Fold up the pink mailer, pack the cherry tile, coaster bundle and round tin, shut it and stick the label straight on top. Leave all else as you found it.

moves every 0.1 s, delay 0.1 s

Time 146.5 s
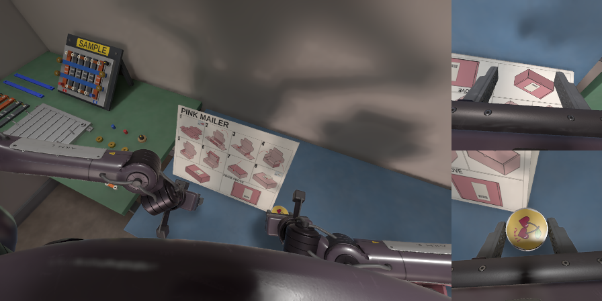C557 R537658293506586551599500489057e617580259 L469658308511594533405500531079e390563295 E507557

R472500490
hold
hold
hold
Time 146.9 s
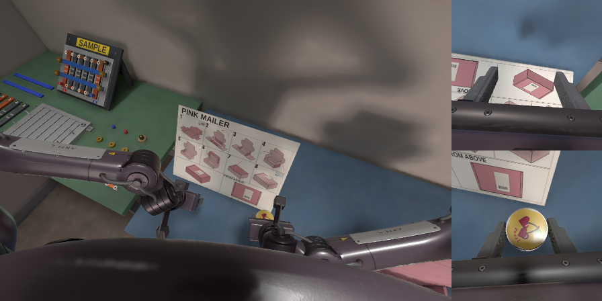C557 R530658290506586551599500489057e611583267 L470658307511594533405500531079e391563294 E507557

hold
hold
R499500499
R499501499
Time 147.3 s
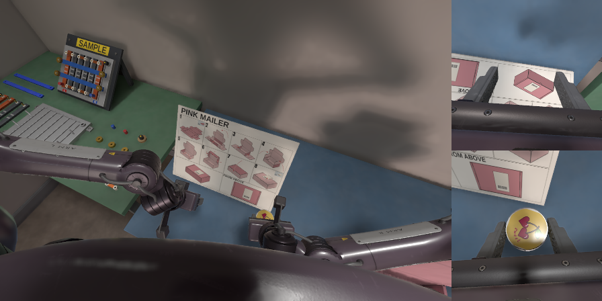C557 R530658291506586551599500489057e611584266 L470658308511594533405500531079e391563294 E507557

hold
hold
hold
B499498500
B496493498
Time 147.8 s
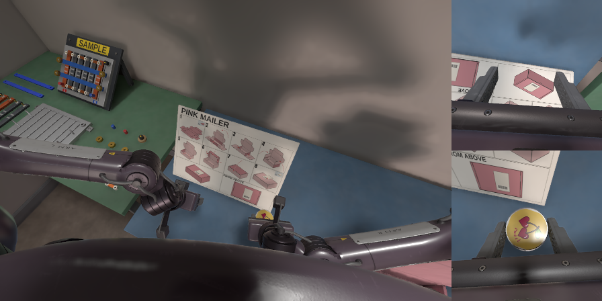C557 R530659291506586551599500489057e611584266 L470658308511594533405500531079e391563294 E507557

B492486496
B488479494
R504499496 B483471493
B480465491
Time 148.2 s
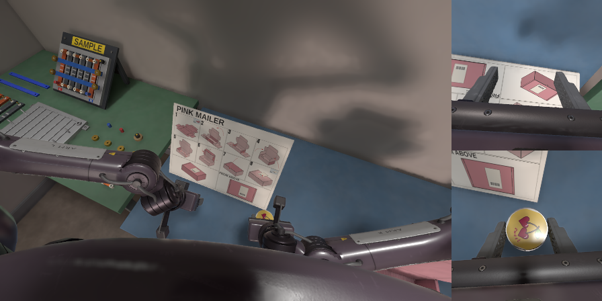C557 R530659290506586551599500489057e614583264 L470658307511594533405501531079e394563293 E507557

B477459490
B474454488
B471450487
B469447486
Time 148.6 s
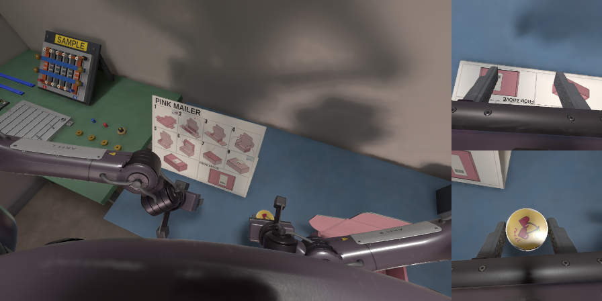C557 R530659290506586551599500489057e615583264 L470658307511594533405501531079e394563292 E507557

B467444485
B466442485
B465441485
B466441485
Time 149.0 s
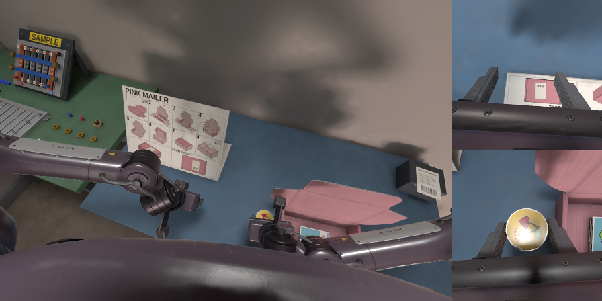C557 R530659291506586551599500489057e614583264 L470658307511594533405500531079e394563292 E507557

B466442484
B467445485
B469447486
B472450487
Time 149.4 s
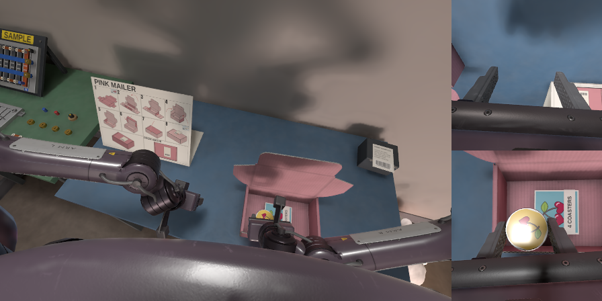C557 R529659291505586551599500489057e613584264 L469658308511594533405500531079e393563293 E507557

B474455488
B477460490
B480466491
B483472493
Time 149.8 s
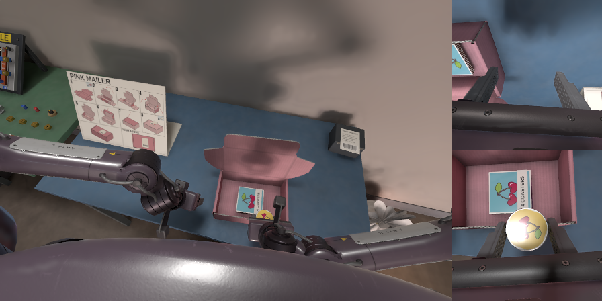C557 R529659291505586551599501489057e612584265 L469658308511594533405500531079e392563294 E507557

B488478495
B492485496
B496493498
hold
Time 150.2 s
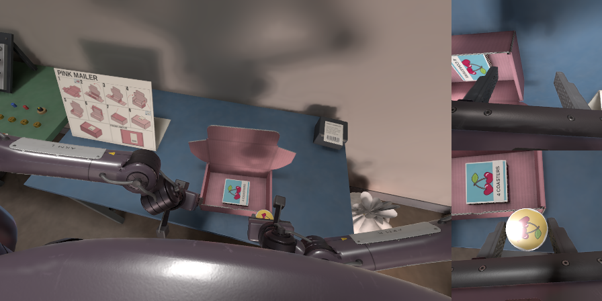C557 R529659291505586551599501489057e610584267 L469658308511594533405500530079e389563295 E507557

hold
hold
hold
hold
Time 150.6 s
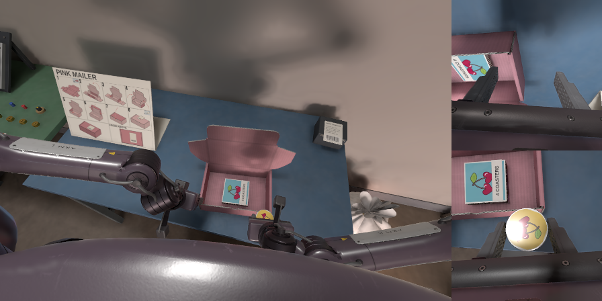C557 R530659291506586551599500489057e612584266 L470658308511594533405501531079e391563294 E507557

R491500513 L498494505500508501495
R481502530 L494490512500516501500
R479503536500501500500 L491488514500518501500
R479502538 L490488513500518501500
